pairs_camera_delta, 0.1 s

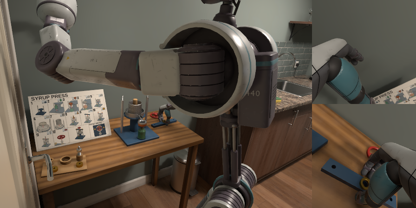R 60 128 1546, -8 93 37, -58 -34 73, 45, tips 21 25 153, 30 91 154, 6 91 154. L -472 -375 1070, -8 93 36, 56 34 -75, 119, tips 21 14 152, 30 -130 154, 6 -130 154. Base. Camera 705, 8 -93 -37

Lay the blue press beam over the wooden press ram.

R: position x=+0 y=+0 z=+0 grip=-9 thumb thumb_x=+0 thumb_y=+5 thumb_z=+0 index index_x=+0 index_y=-3 index_z=+0 middle middle_x=+0 middle_y=-5 middle_z=+0 | L: position x=+0 y=+0 z=+0 thumb thumb_x=+0 thumb_y=+0 thumb_z=+0 | base forward=+0 left=+0 turn_left=+0.0
